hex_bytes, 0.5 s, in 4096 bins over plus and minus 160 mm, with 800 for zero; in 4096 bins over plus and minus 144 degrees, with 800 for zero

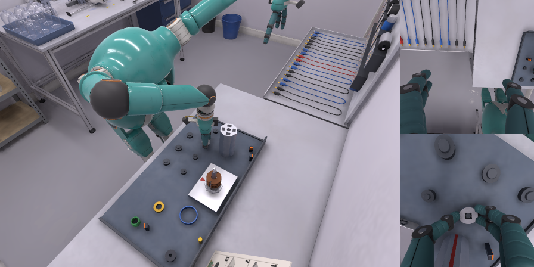R 6 701 565, 1 100 0, 5 -1 100, 26, tips 0 -21 145, 12 21 146, -12 22 146. L 287 427 905, 0 100 0, -55 0 -83, 126, tips 0 75 145, 12 -74 147, -12 -74 147. Base. Camera 728, -2 76 65, 100 2 0

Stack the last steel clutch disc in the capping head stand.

7FC7E76867FF8017DDE938008008008008008008007F07FE800800800800800800000800800800800800800800800800800800800
